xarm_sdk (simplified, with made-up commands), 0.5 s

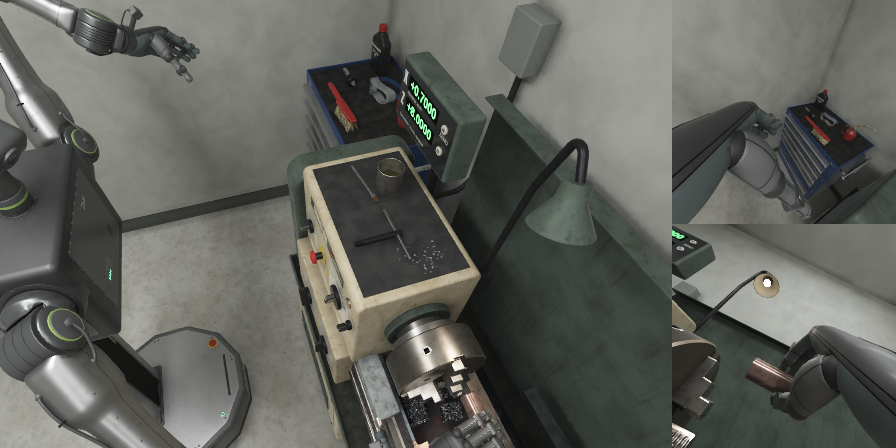R 833 -608 1192, 91 23 -33, 33 3 94, 31, tips 16 28 148, 24 77 149, 5 77 148, -15 75 145, -33 74 130. L 431 411 1470, 65 -15 -74, -20 -98 2, 114, tips 18 13 147, 25 -124 148, 5 -124 149, -15 -125 145, -33 -123 122. Camera 494 -692 2075, 19 59 -79, 95 -31 1
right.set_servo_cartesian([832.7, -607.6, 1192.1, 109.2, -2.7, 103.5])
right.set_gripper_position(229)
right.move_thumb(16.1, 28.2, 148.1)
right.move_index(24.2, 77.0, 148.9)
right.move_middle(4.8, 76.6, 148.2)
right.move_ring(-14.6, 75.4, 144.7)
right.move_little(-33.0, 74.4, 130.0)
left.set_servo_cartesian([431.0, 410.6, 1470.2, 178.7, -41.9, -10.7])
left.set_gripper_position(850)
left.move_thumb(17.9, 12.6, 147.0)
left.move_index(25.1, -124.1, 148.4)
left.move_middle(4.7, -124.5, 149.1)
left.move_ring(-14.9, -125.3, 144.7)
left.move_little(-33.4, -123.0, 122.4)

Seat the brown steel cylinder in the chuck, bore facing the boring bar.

right.set_servo_cartesian([832.1, -600.7, 1097.6, 110.4, -8.7, 101.3])
right.set_gripper_position(118)
right.move_thumb(19.1, 67.2, 134.1)
right.move_index(24.2, 58.1, 142.4)
right.move_middle(5.2, 69.9, 145.5)
right.move_ring(-14.8, 71.3, 143.2)
right.move_little(-32.9, 74.5, 129.2)
left.set_servo_cartesian([430.2, 411.1, 1470.2, 178.6, -42.0, -10.7])
